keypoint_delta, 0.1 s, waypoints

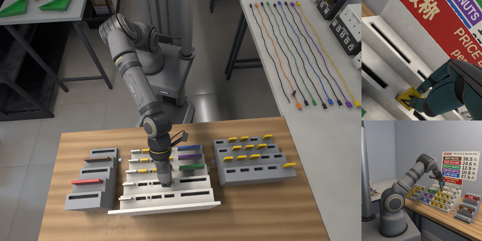R -51 663 116, 1 100 -9, 5 -9 -99, 0, tips 13 31 104, 13 47 105, 6 38 53. Base. Camera 1625, -1 89 46, 100 1 0

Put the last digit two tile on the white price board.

R500500501499501498500500498t500499500i500501500m500499501 B501499500
